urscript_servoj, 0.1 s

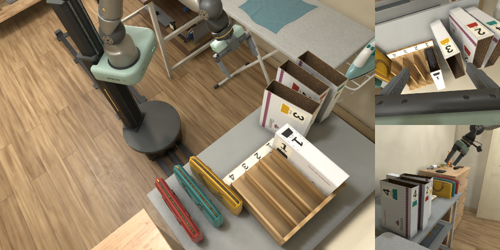R joints -3 18 -18 94 4 38 29, 638 -131 357, 48 -16 -86, 63 74 22, 110. Torso joints 546. Base. Camera 762 -809 1142, -26 44 -86, 95 29 -13
servoj([-0.0552, 0.3174, -0.3129, 1.6432, 0.0757, 0.6638, 0.4993])
rq_move(0)
set_torso([0.546])
set_base([0.000, 0.000, 0.0000])

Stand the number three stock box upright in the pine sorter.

servoj([-0.1396, 0.3781, -0.3399, 1.5791, -0.0266, 0.6255, 0.3980])
set_torso([0.547])
set_base([0.000, 0.000, -0.0002])
